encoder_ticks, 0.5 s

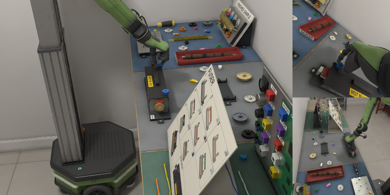R joints -53 98 120 -32 101, 374 -380 99, 0 0 -100, 100 -5 0, 6, tips 5 30 126, 25 57 125, 7 45 69, -10 41 62. Torso joints 816. Base. Camera 176 -1815 843, 8 84 -53, 99 -13 -6
1442,3169,3415,1686,3197,6,5,30,126,25,57,125,7,45,69,-10,41,62,816,0,0,2048

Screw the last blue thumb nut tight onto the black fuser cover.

1442,3168,3415,1685,3196,0,20,46,120,19,47,120,7,45,69,-10,41,61,816,0,0,2048
